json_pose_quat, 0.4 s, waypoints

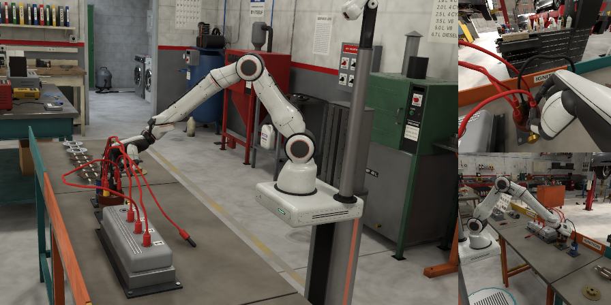R 715 -240 1028, 34 51 -79, 83 -55 0, 2, tips 24 49 155, 26 81 157, 9 64 89, -14 61 79, -31 59 72. Base. Camera 1099 1468 1622, -43 -86 -26, -90 43 6
{"arm": {"position": [0.715, -0.240, 1.028], "rotation": [0.155, -0.833, -0.446, -0.287], "gripper": 0.002, "thumb": [0.024, 0.049, 0.155], "index": [0.026, 0.081, 0.157], "middle": [0.009, 0.064, 0.089], "ring": [-0.014, 0.061, 0.079], "little": [-0.031, 0.059, 0.072]}, "base": [0.000, 0.000, 0.000]}

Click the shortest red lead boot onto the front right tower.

{"arm": {"position": [0.716, -0.238, 1.029], "gripper": 0.000, "thumb": [0.025, 0.057, 0.152], "index": [0.028, 0.074, 0.154], "middle": [0.009, 0.063, 0.089], "ring": [-0.015, 0.062, 0.078]}}
